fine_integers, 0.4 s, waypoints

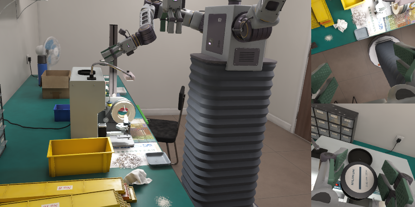R 652 -42 417, 87 -1 -50, -1 -100 0, 70. L 427 276 555, 0 0 -100, 0 -100 0, 112. Camera 757 1433 603, -23 -93 -27, -97 23 5
65215,-4194,41672,27117,-174,15754,6983,42686,27627,55533,31399,-10,-32,11200

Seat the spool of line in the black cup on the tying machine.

70494,-4022,40720,27120,-183,15748,6002,42686,27627,55535,31409,-10,-16,11200
